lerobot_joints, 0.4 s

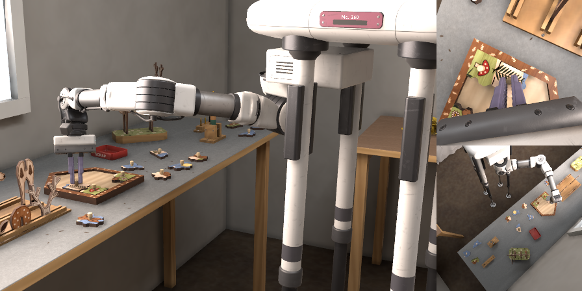R joints -66 102 101 84 86 98 -152, 712 305 893, -24 24 -94, 68 73 1, 10. Torso joints 607. Base. Camera -463 1308 1385, 55 -79 -25, -82 -57 1
{"j1.pos": -66.4, "j2.pos": 102.1, "j3.pos": 101.4, "j4.pos": 83.6, "j5.pos": 86.3, "j6.pos": 97.6, "j7.pos": -151.8, "grip.pos": 9, "t1.pos": 607.1, "forward.pos": 0.0, "left.pos": 0.0, "turn_left.pos": 0.0}

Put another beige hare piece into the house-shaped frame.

{"j1.pos": -66.7, "j2.pos": 101.9, "j3.pos": 101.6, "j4.pos": 84.1, "j5.pos": 86.5, "j6.pos": 97.3, "j7.pos": -152.1, "grip.pos": 0, "t1.pos": 607.0, "forward.pos": 0.0, "left.pos": 0.0, "turn_left.pos": 0.0}
